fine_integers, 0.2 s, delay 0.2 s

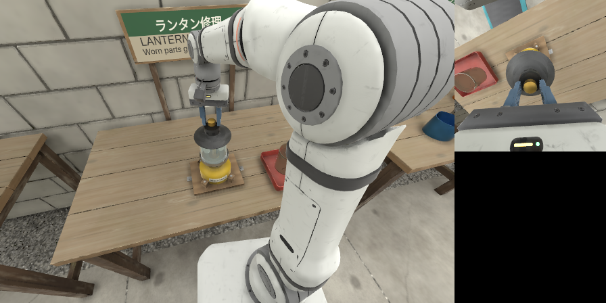R 477 142 306, 0 0 -100, 18 98 0, 38. Camera 2 142 676, 67 -7 -74, -11 -99 0
47724,14250,30578,2768,31265,-20,3785

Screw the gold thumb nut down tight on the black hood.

47721,14208,30639,-1696,31329,-24,0
